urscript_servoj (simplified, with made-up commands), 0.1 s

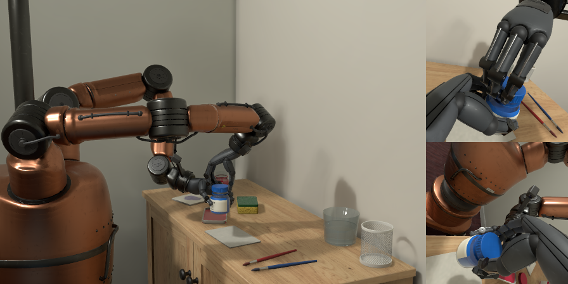R joints 8 80 55 55 -43 96 -113, 494 7 153, 1 0 -100, -90 43 -1, 39, tips 12 13 104, 17 65 105, 3 64 105, -10 58 102. L joints 25 66 21 125 -25 -62 32, 495 5 112, 35 -85 -38, -93 -38 -1, 49, tips 12 -8 105, 18 -69 105, 3 -69 105, -10 -69 102. Torso joints 144. Camera 352 -1654 618, 7 98 -20, 100 -7 0
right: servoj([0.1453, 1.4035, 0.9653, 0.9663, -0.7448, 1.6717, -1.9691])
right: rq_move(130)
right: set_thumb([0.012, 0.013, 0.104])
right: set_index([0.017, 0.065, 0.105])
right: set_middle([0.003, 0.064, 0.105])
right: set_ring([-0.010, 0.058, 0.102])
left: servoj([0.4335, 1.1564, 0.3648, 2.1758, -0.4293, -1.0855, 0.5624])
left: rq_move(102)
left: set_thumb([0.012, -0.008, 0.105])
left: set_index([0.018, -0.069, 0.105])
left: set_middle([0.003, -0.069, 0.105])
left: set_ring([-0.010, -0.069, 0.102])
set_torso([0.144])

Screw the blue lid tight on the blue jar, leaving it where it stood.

right: servoj([0.1571, 1.3972, 0.9660, 0.9823, -0.7377, 1.6486, -1.9410])
right: rq_move(177)
right: set_thumb([0.014, 0.039, 0.098])
right: set_index([0.017, 0.049, 0.102])
right: set_middle([0.004, 0.054, 0.102])
left: servoj([0.4330, 1.1565, 0.3643, 2.1780, -0.4286, -1.0877, 0.5605])
left: rq_move(149)
left: set_thumb([0.013, -0.034, 0.100])
left: set_index([0.017, -0.053, 0.103])
left: set_middle([0.004, -0.061, 0.104])
left: set_ring([-0.010, -0.065, 0.101])
